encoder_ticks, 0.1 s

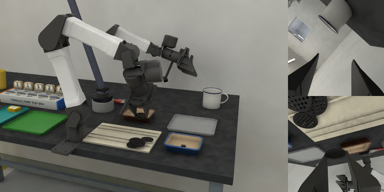R joints 13 -15 129 57 52 -72, 263 -179 84, -1 62 -78, -100 1 2, 44. L joints -21 -49 164 -10 61 23, 343 305 134, 96 -15 -23, 2 87 -49, 75. Camera 640 -1077 487, -36 88 -32, 93 38 1
2199,1874,3511,2697,2644,1226,44,1806,1496,3912,1932,2739,2308,75

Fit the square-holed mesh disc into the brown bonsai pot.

2319,1859,3520,2647,2673,1329,42,1806,1496,3912,1932,2739,2308,75
